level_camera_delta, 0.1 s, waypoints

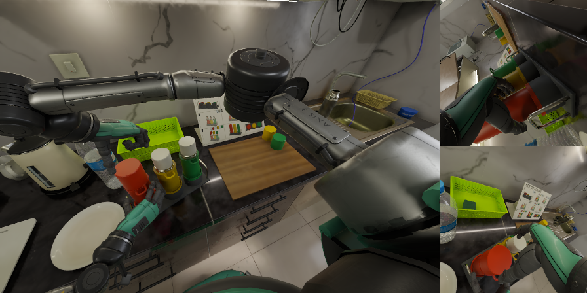R -242 286 280, 0 100 0, 34 0 94, 92, tips 15 -8 124, 24 99 126, 6 99 125, -10 40 62, -22 40 56. L -245 444 251, -49 18 85, -87 0 -50, 76, tips 15 -1 124, 21 -92 125, 4 -92 126, -13 -92 122, -27 -90 109. Base. Head -23 40. Camera 551, 1 67 74, 100 -2 0

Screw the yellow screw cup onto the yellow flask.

R521485513500500500498t500502500i500500500m500501500r500500501l501499502 L516500487500499499501t500500500i500500500m500500500r500500500l500498499 B500500500 E499499
